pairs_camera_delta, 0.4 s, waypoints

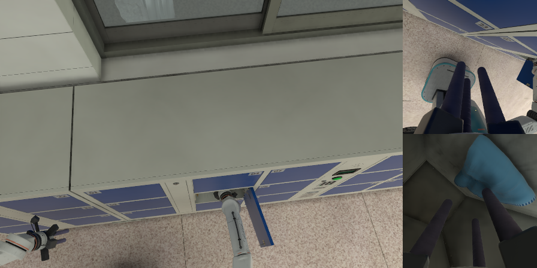R 85 237 1741, -27 -55 79, 17 78 60, 69. L -594 434 1330, 26 14 96, 70 -71 -9, 30. Camera 2153, 0 -37 -93

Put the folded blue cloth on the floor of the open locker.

R: position x=+1 y=-1 z=-26 rotation rx=+2.4 ry=-0.8 rz=+0.4 | L: position x=+0 y=+0 z=+0
